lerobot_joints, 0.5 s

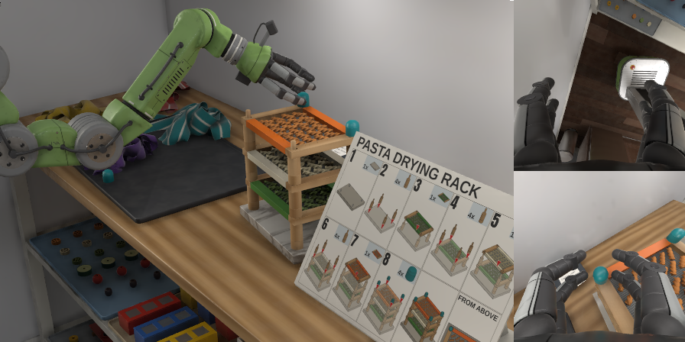R joints 24 11 56 67 123 98 -97, 606 -556 266, 47 -70 -54, -83 -55 0, 37, tips 18 -26 147, 18 26 147, -18 27 147, -18 -26 147. L joints 55 -52 93 77 107 162 142, 246 437 68, 0 0 -100, 0 -100 0, 126, tips 18 74 147, 18 -74 147, -18 -74 147, -18 74 147. Torso joints 691. Base. Camera -744 -1438 803, 73 55 -41, 58 -81 -5
{"right_j1.pos": 24.0, "right_j2.pos": 10.8, "right_j3.pos": 55.6, "right_j4.pos": 67.2, "right_j5.pos": 122.9, "right_j6.pos": 97.9, "right_j7.pos": -96.8, "right_grip.pos": 29, "right_thumb_x.pos": 18.5, "right_thumb_y.pos": -26.3, "right_thumb_z.pos": 146.8, "right_index_x.pos": 18.4, "right_index_y.pos": 26.4, "right_index_z.pos": 146.8, "right_middle_x.pos": -18.4, "right_middle_y.pos": 26.7, "right_middle_z.pos": 146.5, "right_ring_x.pos": -18.4, "right_ring_y.pos": -26.5, "right_ring_z.pos": 146.6, "left_j1.pos": 55.5, "left_j2.pos": -52.4, "left_j3.pos": 92.9, "left_j4.pos": 77.0, "left_j5.pos": 107.3, "left_j6.pos": 162.3, "left_j7.pos": 141.8, "left_grip.pos": 100, "left_thumb_x.pos": 18.4, "left_thumb_y.pos": 74.0, "left_thumb_z.pos": 146.6, "left_index_x.pos": 18.4, "left_index_y.pos": -74.1, "left_index_z.pos": 146.5, "left_middle_x.pos": -18.4, "left_middle_y.pos": -74.1, "left_middle_z.pos": 146.5, "left_ring_x.pos": -18.4, "left_ring_y.pos": 74.1, "left_ring_z.pos": 146.5, "t1.pos": 691.4, "forward.pos": 0.0, "left.pos": 0.0, "turn_left.pos": 0.0}

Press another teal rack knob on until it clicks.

{"right_j1.pos": 24.1, "right_j2.pos": 10.4, "right_j3.pos": 55.1, "right_j4.pos": 67.4, "right_j5.pos": 123.2, "right_j6.pos": 97.2, "right_j7.pos": -96.2, "right_grip.pos": 20, "right_thumb_x.pos": 18.5, "right_thumb_y.pos": -20.1, "right_thumb_z.pos": 146.8, "right_index_x.pos": 18.4, "right_index_y.pos": 20.4, "right_index_z.pos": 146.8, "right_middle_x.pos": -18.4, "right_middle_y.pos": 21.7, "right_middle_z.pos": 146.5, "right_ring_x.pos": -18.4, "right_ring_y.pos": -21.5, "right_ring_z.pos": 146.6, "left_j1.pos": 55.5, "left_j2.pos": -52.3, "left_j3.pos": 92.9, "left_j4.pos": 77.0, "left_j5.pos": 107.3, "left_j6.pos": 162.3, "left_j7.pos": 141.9, "left_grip.pos": 100, "left_thumb_x.pos": 18.4, "left_thumb_y.pos": 74.0, "left_thumb_z.pos": 146.6, "left_index_x.pos": 18.4, "left_index_y.pos": -74.1, "left_index_z.pos": 146.5, "left_middle_x.pos": -18.4, "left_middle_y.pos": -74.1, "left_middle_z.pos": 146.5, "left_ring_x.pos": -18.4, "left_ring_y.pos": 74.1, "left_ring_z.pos": 146.5, "t1.pos": 691.4, "forward.pos": -0.2, "left.pos": -0.1, "turn_left.pos": 0.0}
